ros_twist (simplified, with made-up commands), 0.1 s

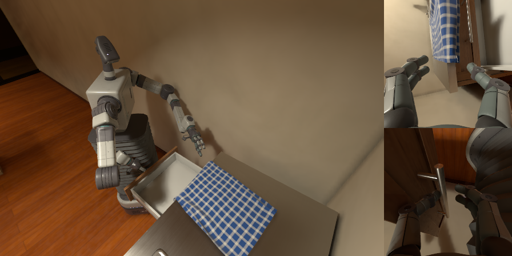R 140 -228 662, 52 7 -85, -66 67 -34, 27, tips 0 -23 146, 12 21 146, -12 22 146. L 555 -331 935, 27 -91 -31, -9 29 -95, 74, tips 0 46 145, 12 -45 147, -12 -45 147. Camera 480 -1094 1747, 3 77 -63, 99 -8 -6

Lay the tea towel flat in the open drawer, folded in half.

right_twist: {linear: {x: -0.055, y: -0.026, z: 0.139}, angular: {x: 0.00, y: 0.00, z: 0.00}}
right_gripper: {position: 0.027}
right_thumb: {thumb_x: 0.000, thumb_y: 0.000, thumb_z: 0.000}
right_index: {index_x: 0.000, index_y: 0.000, index_z: 0.000}
right_middle: {middle_x: 0.000, middle_y: 0.000, middle_z: 0.000}
left_twist: {linear: {x: 0.000, y: 0.000, z: 0.000}, angular: {x: 0.00, y: 0.00, z: 0.00}}
left_gripper: {position: 0.074}
left_thumb: {thumb_x: 0.000, thumb_y: 0.000, thumb_z: 0.000}
left_index: {index_x: 0.000, index_y: 0.000, index_z: 0.000}
left_middle: {middle_x: 0.000, middle_y: 0.000, middle_z: 0.000}
